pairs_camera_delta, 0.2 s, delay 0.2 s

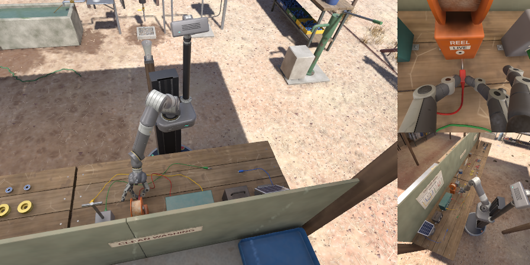R -391 412 1540, -2 96 27, -99 1 -11, 8, tips 0 -19 175, 30 95 176, 0 12 177, -30 95 177. Camera 1554, 6 -62 -79

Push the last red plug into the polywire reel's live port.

position x=+2 y=+5 z=+0 rotation rx=-0.2 ry=-0.3 rz=+0.0 grip=-8 thumb thumb_x=+0 thumb_y=+16 thumb_z=-6 index index_x=+0 index_y=-7 index_z=+3 middle middle_x=+0 middle_y=-24 middle_z=-11 ring ring_x=+0 ring_y=-6 ring_z=+2
